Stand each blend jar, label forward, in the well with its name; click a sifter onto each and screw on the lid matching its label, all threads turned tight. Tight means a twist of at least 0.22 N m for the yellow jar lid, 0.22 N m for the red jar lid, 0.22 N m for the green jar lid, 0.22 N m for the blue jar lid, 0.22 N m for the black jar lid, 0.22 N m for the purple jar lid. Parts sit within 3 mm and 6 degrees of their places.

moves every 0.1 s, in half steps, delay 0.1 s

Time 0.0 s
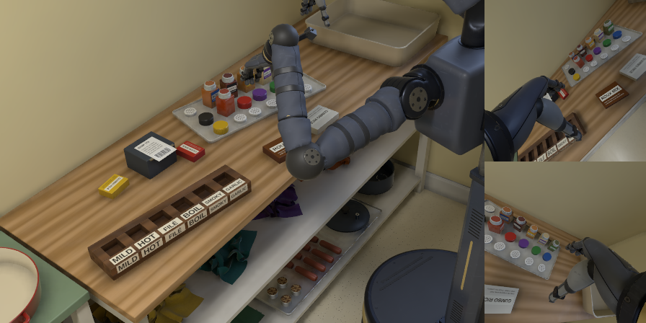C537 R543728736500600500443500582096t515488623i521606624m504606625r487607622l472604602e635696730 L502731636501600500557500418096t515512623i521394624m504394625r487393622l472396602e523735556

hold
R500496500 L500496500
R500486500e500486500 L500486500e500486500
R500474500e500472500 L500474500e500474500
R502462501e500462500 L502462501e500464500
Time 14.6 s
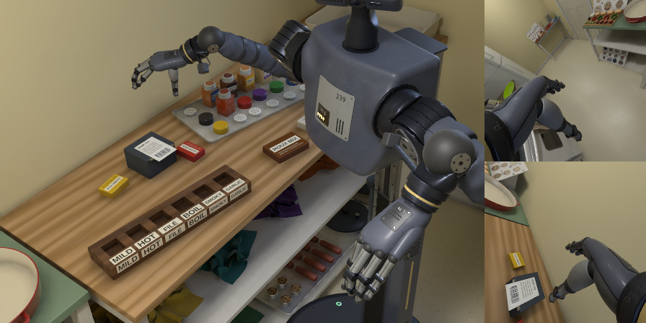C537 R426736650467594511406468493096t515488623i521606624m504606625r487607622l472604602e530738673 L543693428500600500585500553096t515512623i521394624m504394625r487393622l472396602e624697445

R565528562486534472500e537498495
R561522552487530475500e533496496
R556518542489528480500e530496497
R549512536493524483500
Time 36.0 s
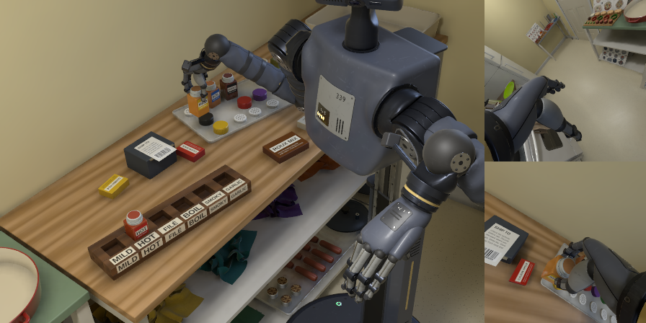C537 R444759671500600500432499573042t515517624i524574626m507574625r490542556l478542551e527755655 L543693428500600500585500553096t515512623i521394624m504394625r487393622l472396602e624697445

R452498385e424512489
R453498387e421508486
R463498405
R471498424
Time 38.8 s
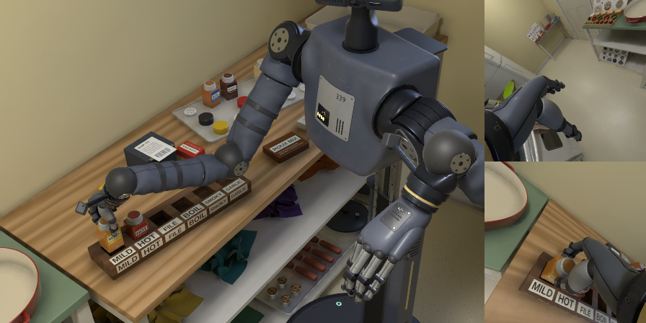C537 R395779552500600500432500573042t515517624i524574625m507574625r490543556l478542551e476751579 L543693428500600501585500553096t515512623i521394624m504394625r487393622l472396602e624697445

hold
hold
R501502503
R503506503500502500500
R501510503
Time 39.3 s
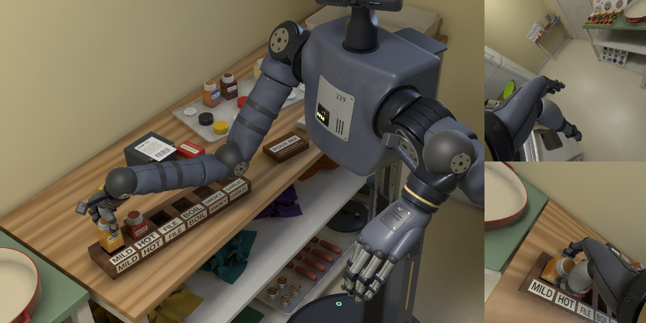C537 R395779553500600500432500573042t515517624i524574625m507574625r490543556l478542551e477751579 L543693428500600501585500553096t515512623i521394624m504394625r487393622l472396602e624697445

R502516501
R502526501
R500530500
R500526500
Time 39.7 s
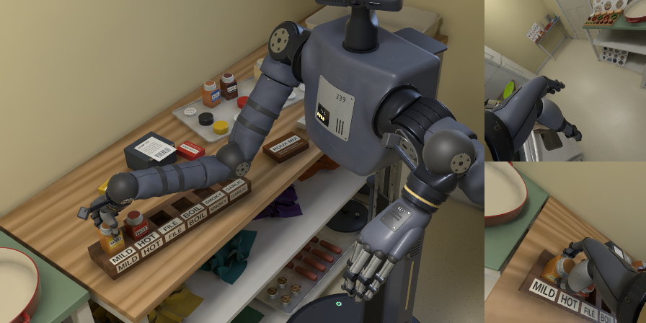C537 R395785553500600500432500574042t515517624i524574625m507574625r490543556l478542551e478752580 L543693428500600501585500553096t515512623i521394624m504394625r487393622l472396602e624697445

R500518500
hold
hold
R502504501t502523496i498489498m499489497
Rt500508499i499496499m500496499
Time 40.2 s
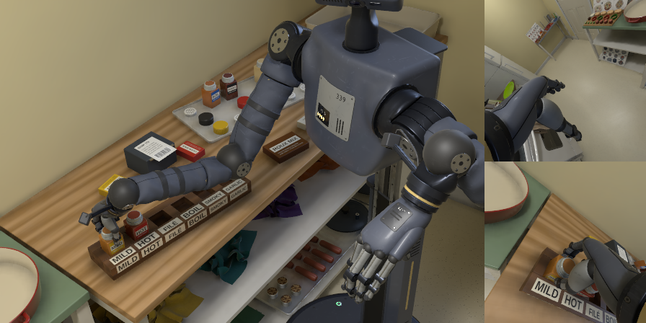C537 R395787553500600500432500574042t515517624i524574625m507574625r490543556l478542551e478752580 L543693428500600500585500553096t515512623i521394624m504394625r487393622l472396602e624697445

R501502503t500499500i500501500m500501500
R499498502t500498500i501502500m500502500
R499490502500498500500t500497500i500503500m500503500
R499478502500494500500t500497500i500504500m500504500
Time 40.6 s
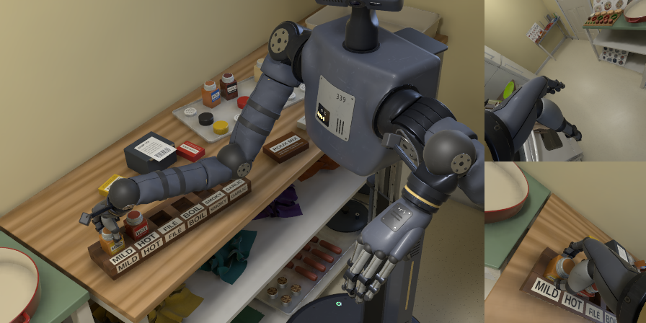C537 R395787553500600500432500573047t515513625i524575625m507575625r490543556l478542551e478752580 L543693428500600501585500553096t515512623i521394624m504394625r487393622l472396602e624697445

R500450500500480500500t500491499i500511500m500511500r500498504l500498503
R500426500500462500500t500491500i500512500m500512500r500499504l500499503
R499430502500444500500t500494500r500498507l501498505e491512543
R499444502500430500500l501499502e476512578
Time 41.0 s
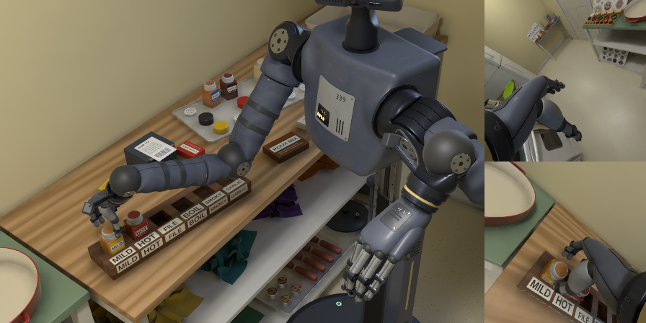C537 R395775553500600500418500557067t515505624i524587625m507587626r490541559l478541553e477754585 L543693428500600501585500553096t515512623i521394624m504394625r487393622l472396602e624697445

R499468502500422500500r500500503l500500502e468506603
R499490502500422500500t500501500r500500502l501499503e477502595
R500500500499432497500r500500502
R501500498498446499500l501499503
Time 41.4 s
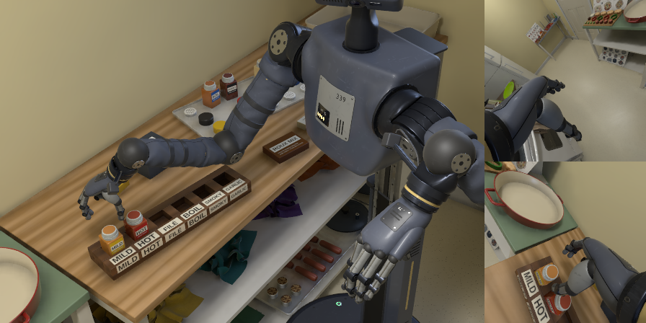C537 R395769553500600501400500504070t515504624i524589625m507589625r490541564l479539557e472754604 L543693428500600500585500553096t515512623i521394624m504394625r487393622l472396602e624697445

R501500498498468499500r500500501l500500502
R500500500500486500500r500500501
hold
hold
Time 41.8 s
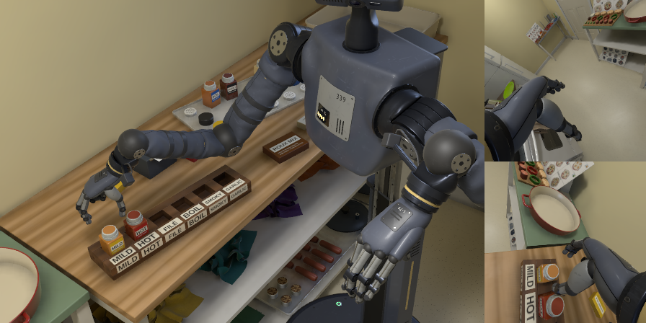C537 R395769553500600500401500483069t515505624i524589625m507589625r490540566l479539560e472754608 L543693428500600501585500553096t515512623i521394624m504394625r487393622l472396602e624697445

R500500500498500499500
R500500500
hold
B499500499
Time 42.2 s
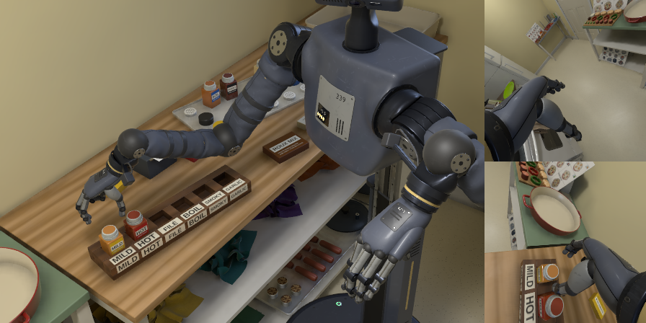C537 R395769553500600500402500483069t515505624i524589625m507589625r490540566l479539560e472754608 L543693428500600501585500553096t515512623i521394624m504394625r487393622l472396602e624697445

B494500490
B485500473
R502498507 L501498504 B476501455
B469502443
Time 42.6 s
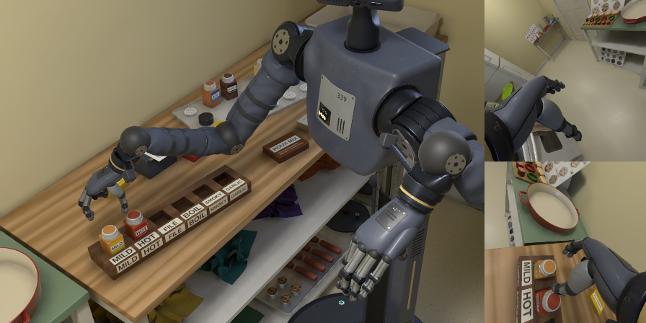C537 R398770563500600500401500488069t515505624i524589625m507589625r490540566l479539560e480754618 L539694431500600501587499549096t515512623i521394624m504394625r487393622l472396602e620697444

B466502439
B468502443
B473501452
B481501467
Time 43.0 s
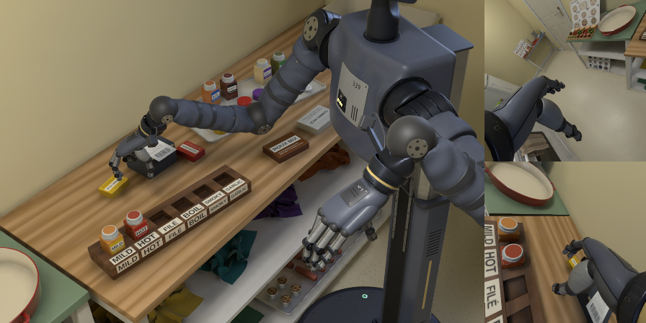C537 R412769602500600499400500506069t515505624i524589625m507589625r490540566l479539560e502755638 L528693446500600500595500532096t515512623i521394624m504394625r487393622l472396602e609697443

B491500484
R495502494 L497502497
L497502497
hold
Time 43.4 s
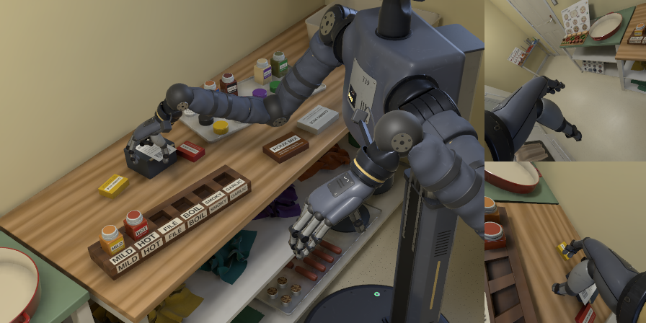C537 R417769609500600499401500510069t515505624i524589625m507589625r490540566l479539560e506754641 L525693449500600500596500528096t515512623i521394624m504394625r487393622l472396602e607697443

hold
hold
hold
hold
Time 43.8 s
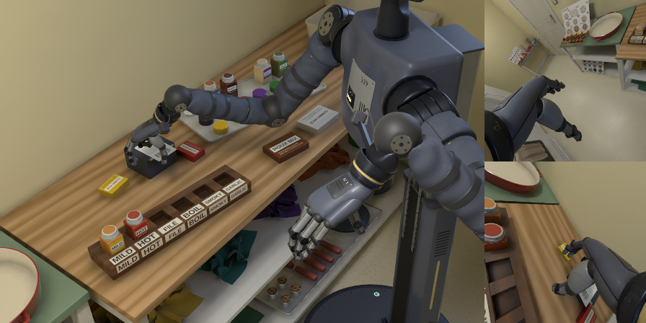C537 R417769609500600500401500510069t515505624i524589625m507589625r490540566l479539560e506754641 L525693448500600500596500528096t515512623i521394624m504394625r487393622l472396602e607697443

hold
R503500505
R510500516500502500500
R523500541500506500500
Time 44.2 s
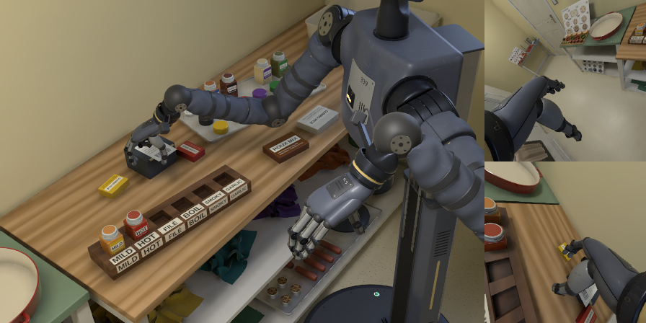C537 R417769609500600500401500510069t515505624i524589625m507589625r490540566l479539560e507755642 L525693448500600500596500528096t515512623i521394624m504394625r487393622l472396602e607697443

R534500565500508500500
R545500585500510500500
R553498600500512500500
R559498608500512500500
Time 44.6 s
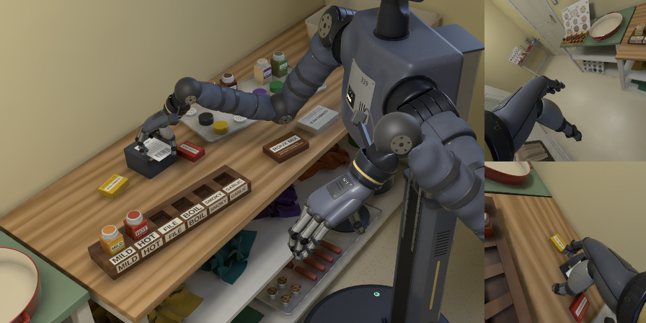C537 R425769625500600500401500517069t515505624i524589625m507589625r490540566l479539560e517758653 L525693448500600501596500528096t515512623i521394624m504394625r487393622l472396602e607697443

R559500608501512498500
R557500608501512498500
R557500608500512500500
R557500606500514500500
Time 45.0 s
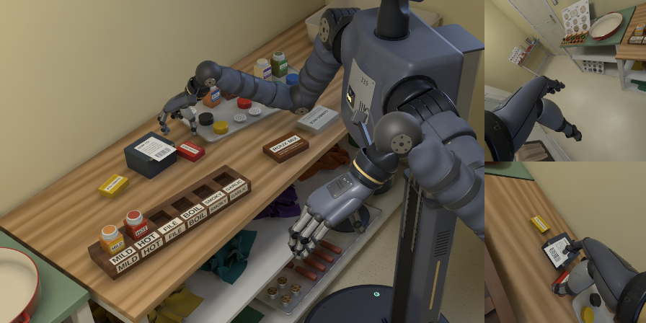C537 R438769649500600499403500526069t515505624i524589625m507589625r490540566l479539560e532758666 L525693448500600501596500528096t515512623i521394624m504394625r487393622l472396602e607697443

R557500606501514498500
R557500608501512498500
R557500608502512501500
R559502608503514499500
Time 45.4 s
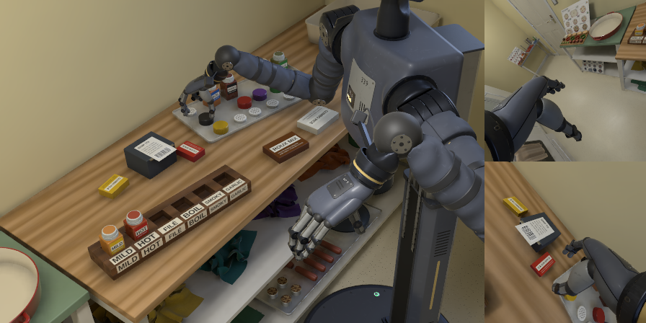C537 R451769672500600499407500535069t515505624i524589625m507589625r490540566l479539560e548756673 L525693448500600500596500528096t515512623i521394624m504394625r487393622l472396602e607697443

R557500606501514498500
R557500606500512500500
R557500608500512500500
R559500608501514498500
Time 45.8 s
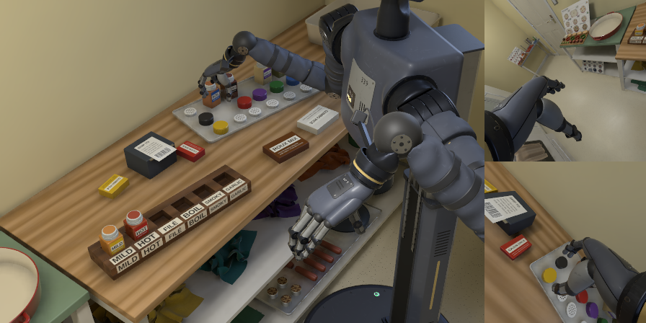C537 R464769696500600499410500544069t515505624i524589625m507589625r490540566l479539560e560754677 L525693448500600500596500528096t515512623i521394624m504394625r487393622l472396602e607697443

R557500608503514499500
R557502606502512501500
R557502606500512500500
R559500608501514498500
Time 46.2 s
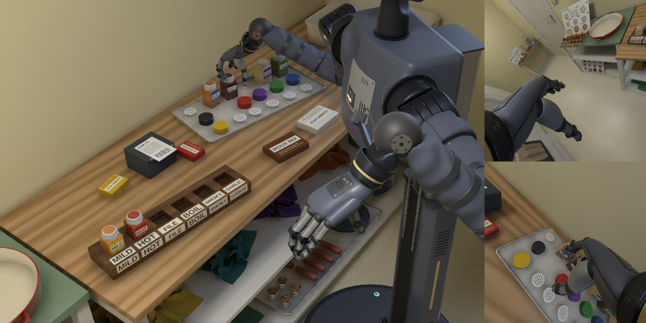C537 R477769719500600500415500553069t515505624i524589625m507589625r490540566l479539560e567750679 L525693448500600500596500528096t515512623i521394624m504394625r487393622l472396602e607697443

R557498608503514499500
R557500608502512501500
R557500606500512500500
R557500606500514500500
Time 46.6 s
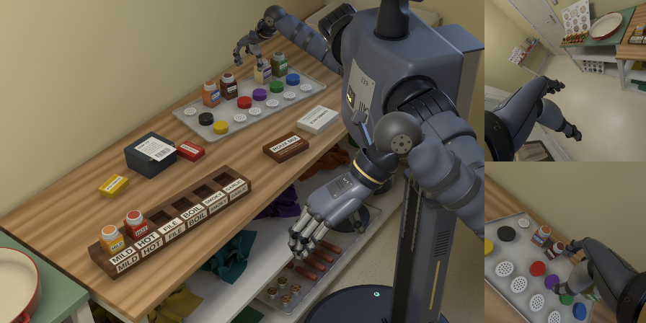C537 R490769743500600499421500561069t515505624i524589625m507589625r490540566l479539560e570746684 L525693448500600500596500528096t515512623i521394624m504394625r487393622l472396602e607697443

R557500608502514501500
R557500608503514499500
R557502606501512498500
R555512601503512499500
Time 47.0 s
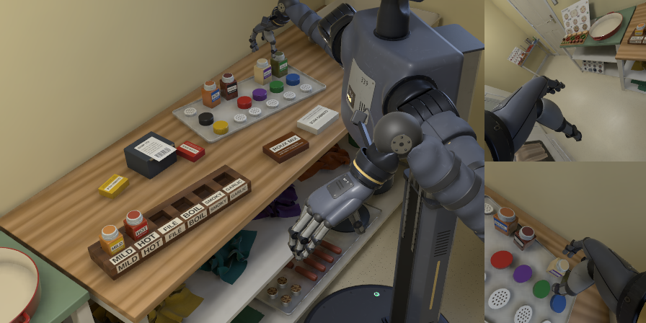C537 R503769767500600499427500569069t515505624i524589625m507589625r490540566l479539560e568739691 L525693448500600500596500528096t515512623i521394624m504394625r487393622l472396602e607697443

R547524590502512501500
R534540565502508501500
R521550540503504499500
R511542518
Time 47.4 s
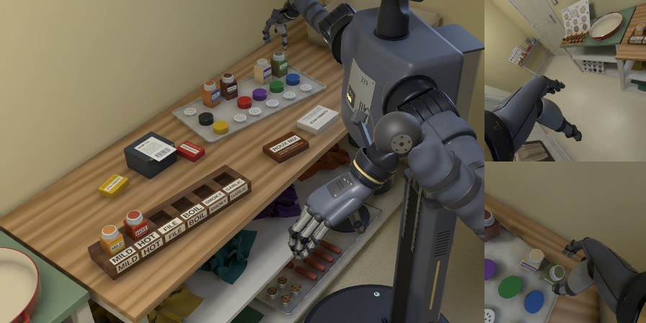C537 R513776784500600499432500574069t515505624i524589625m507589625r490540566l479539560e563734696 L525693448500600500596500528096t515512623i521394624m504394625r487393622l472396602e607697443

R503522505
R500510500
R500504500500502500500
hold
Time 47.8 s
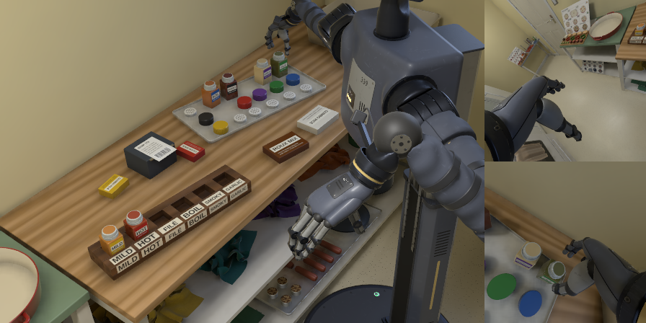C537 R514780785500600500433500574069t515505624i524589625m507589625r490540566l479539560e562734696 L525693448500600500596500528096t515512623i521394624m504394625r487393622l472396602e607697443

hold
hold
R500512500t500505500i500495500m500495500
R500526500500502500500
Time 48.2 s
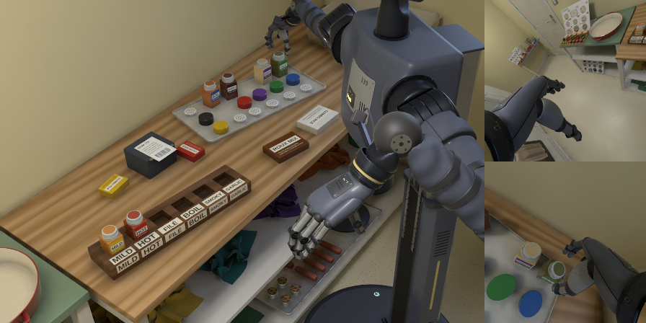C537 R514781785500600500433500574067t515506624i524588625m507588625r490540566l479539560e562734696 L525693448500600500596500528096t515512623i521394624m504394625r487393622l472396602e607697443

R498538499t500505500i500495500m500495500
R498542499t500505500i500495500m500495500
R500534500t500505500i500495500m500495500
R500522500i500495500m500495500
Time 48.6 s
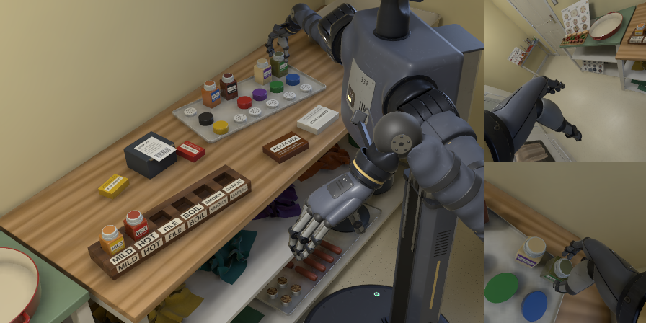C537 R513790785500600500434500575054t515512624i524581625m507581626r490540566l479539560e560736695 L525693448500600500596500528096t515512623i521394624m504394625r487393622l472396602e607697443

R500510500t500504500i500495500m500495500
Rt500504500i500495500m500495500
R500500500t500504500i500495500m500495500
Rt500499500i500499500m500499500
Rt500510498i499496499m500495498r500500499l500500499
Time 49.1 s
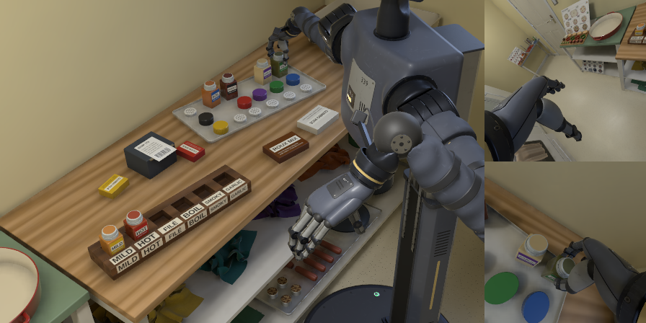C537 R513791785500600500434500575046t515515624i524576625m507576626r490540566l479539560e559736695 L525693448500600500596500528096t515512623i521394624m504394625r487393622l472396602e607697443

Rt501522496i499491498m499491497r500500497l500500497
Rt502530493i499487497m499487496l501500497
Rt502528493r500500497
R500498500t502529493i499485497m500485496r500500497l501501497
R500490500
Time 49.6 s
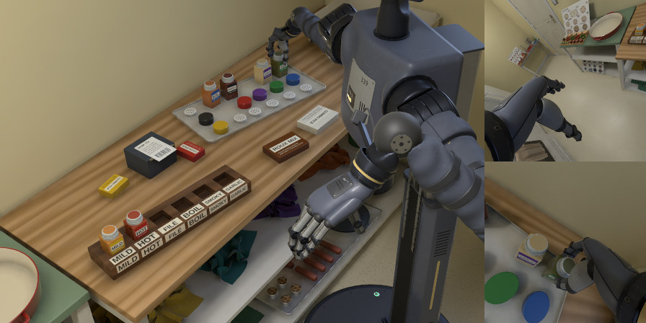C537 R513791785500600500434500575042t515518624i524575625m506575625r490540563l479539557e559736695 L525693448500600500596500528096t515512623i521394624m504394625r487393622l472396602e607697443

R500478500r500500497l500500498
R500450500r500500497l500500498
R499422497
R495402488r500501497l500501498
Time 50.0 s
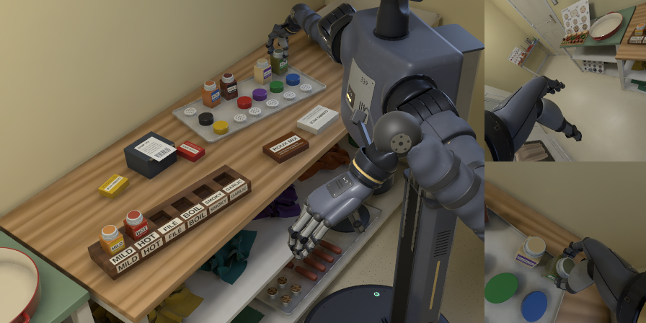C537 R513784785500600500434500575042t515517624i524575625m507575625r490540559l479540553e562734696 L525693449500600500596500528096t515512623i521394624m504394625r487393622l472396602e607697443

R489398474
R477414447
R465438418t503529492r499501499l500501499
R457466397
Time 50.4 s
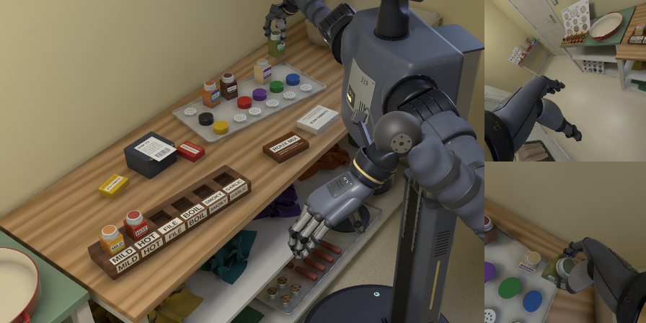C537 R509764777500600501434500575042t515517624i524574625m507575625r491541557l479541552e568736694 L525693448500600500596500528096t515512623i521394624m504394625r487393622l472396602e607697443

R451486387
R450498384r500502499
R450502384
R450502384
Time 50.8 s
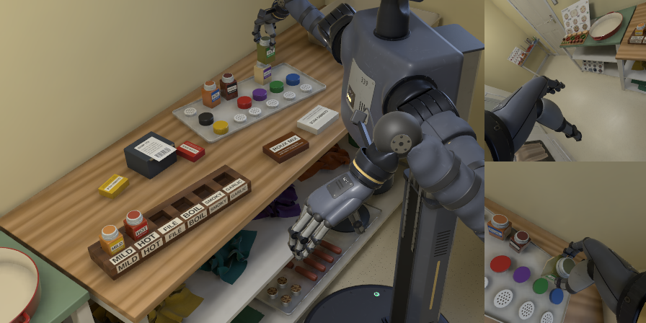C537 R499761752500600501434500575042t515518624i524575625m507575625r490543556l478541551e571744685 L525693448500600500596500528096t515512623i521394624m504394625r487393622l472396602e607697443

R449500382498498499500
R449500382
R450500384
R450500384
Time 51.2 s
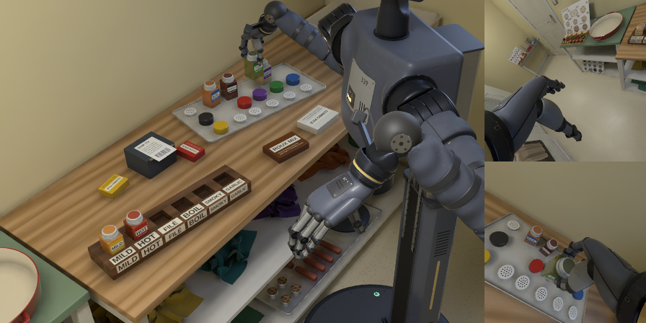C537 R488762727501600501433500575042t515518624i524575625m507575625r490543556l478541551e569750679 L525693448500600500596500528096t515512623i521394624m504394625r487393622l472396602e607697443

R450500384
R450500384
R450498384e458512493
R450498384
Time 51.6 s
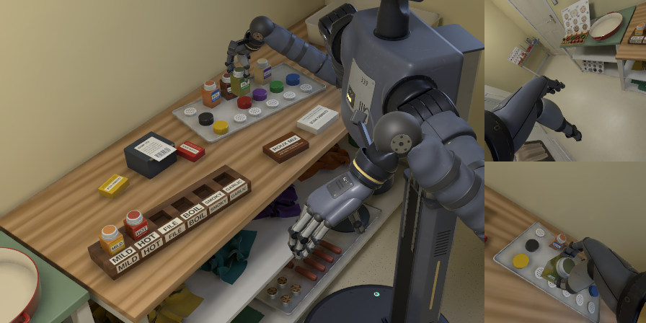C537 R477762701500600500433500575042t515518624i524575625m507575625r490543556l478541551e561754676 L525693448500600500596500528096t515512623i521394624m504394625r487393622l472396602e607697443

R452498385500498500500
R452498385
R451498387
R452498385
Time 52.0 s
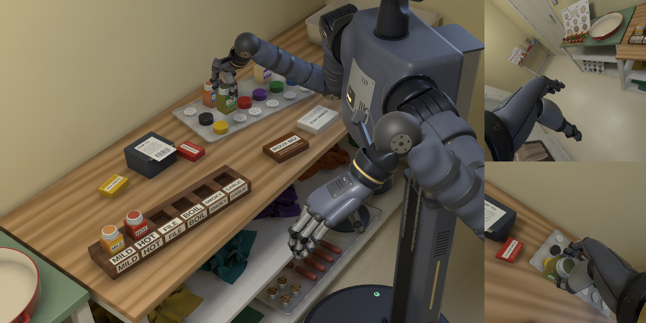C537 R466762676500600501433499574042t515518624i524575625m507575625r490543556l478541551e546757673 L525693448500600500596500528096t515512623i521394624m504394625r487393622l472396602e607697443

R451500387
R455500396
R460498406
R462498407e447526395
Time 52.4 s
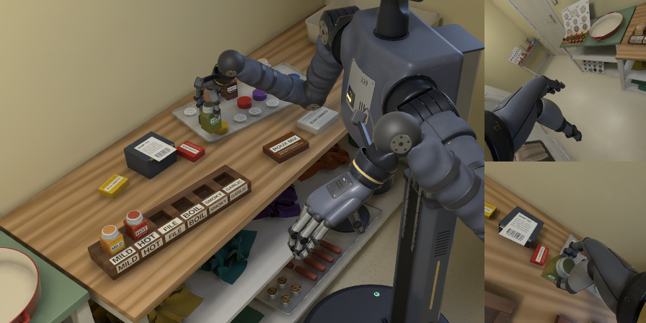C537 R455762652500600501433500574042t515518624i524575625m507575625r490543556l478541551e529759662 L525693448500600500596500528096t515512623i521394624m504394625r487393622l472396602e607697443

R457500395497498501500e452530357
R453500383e453514368
R453498383e450494397
R452498385
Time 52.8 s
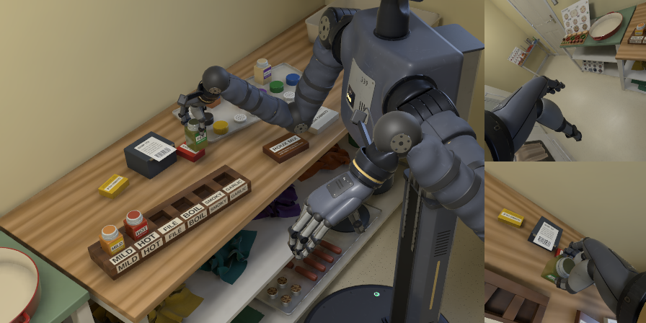C537 R445762629500600500432500574042t515518624i524575625m507575625r490543556l478541551e518762635 L525693448500600500596500528096t515512623i521394624m504394625r487393622l472396602e607697443

R451498387
R453500387
R454506385500498500500
R453518387e466468433
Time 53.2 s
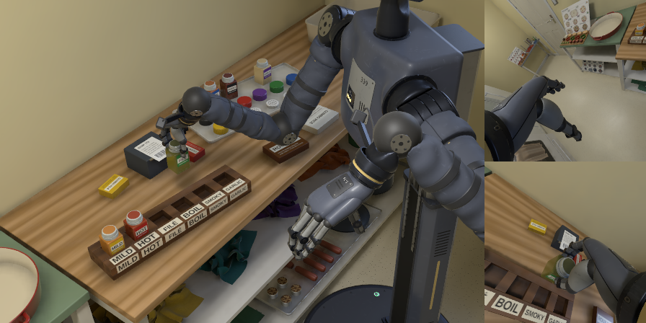C537 R434762604500600500432500574042t515518624i524575625m507575625r490543556l478541551e509756617 L525693448500600500596500528096t515512623i521394624m504394625r487393622l472396602e607697443

R456538392e462466459
R463556411t504529492e467470479
R474566442e479482493
R485556468e492494498
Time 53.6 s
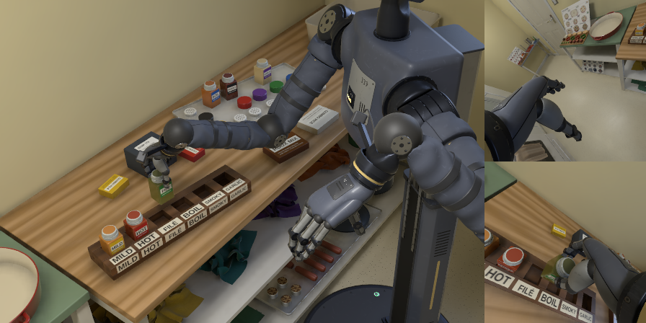C537 R425772582500600501432499573042t516518624i524575625m507575625r490543556l478541551e501750611 L525693448500600500596500528096t515512623i521394624m504394625r487393622l472396602e607697443

R495536488
R501516498
hold
hold
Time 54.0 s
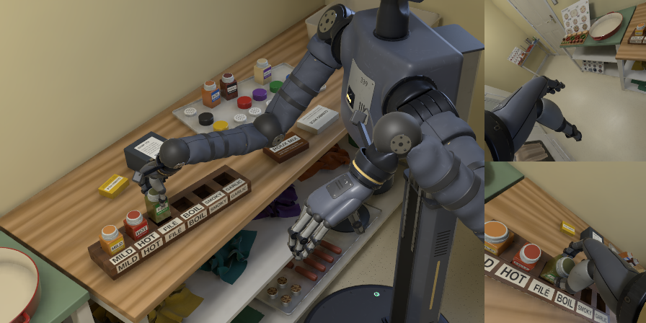C537 R424779579500600501432500573042t517518624i524575625m507575625r490543556l478541551e502750610 L525693448500600500596500528096t515512623i521394624m504394625r487393622l472396602e607697443

hold
Rt501529492i498485497
hold
hold
R502502501500496500500
